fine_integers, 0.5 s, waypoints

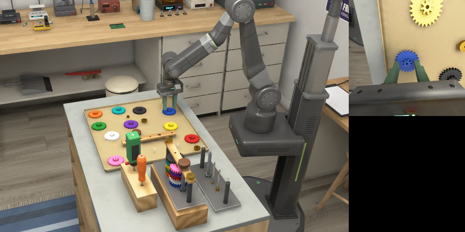R 464 -42 38, 0 0 -100, 94 33 0, 36. Base. Camera 676 1633 1084, -12 -83 -55, -99 12 3
46413,-4192,3785,18110,25657,-56,3562,0,0,0

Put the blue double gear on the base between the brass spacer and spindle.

46495,-4229,2880,17988,25718,-35,0,7,-3,2
